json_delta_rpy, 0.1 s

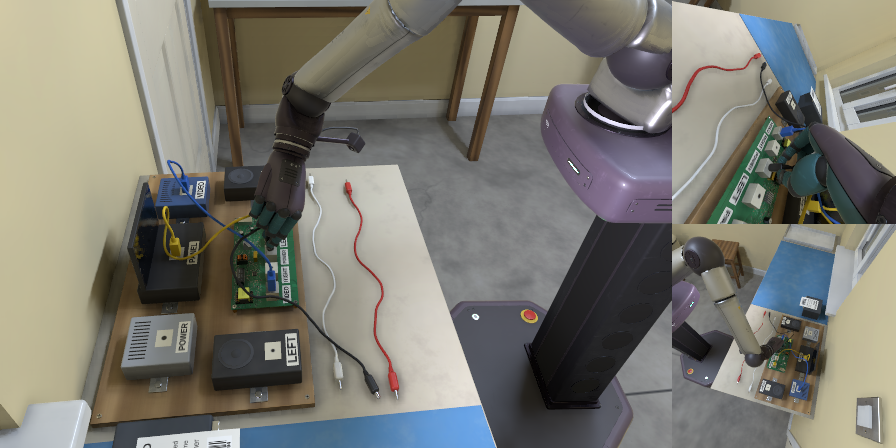R 608 83 70, 40 9 -91, -8 99 6, 0, tips 9 39 123, 16 58 126, 7 45 63, -10 42 56, -22 42 51. Base. Camera 546 690 656, -5 -74 -68, -100 4 3

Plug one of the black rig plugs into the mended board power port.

{}
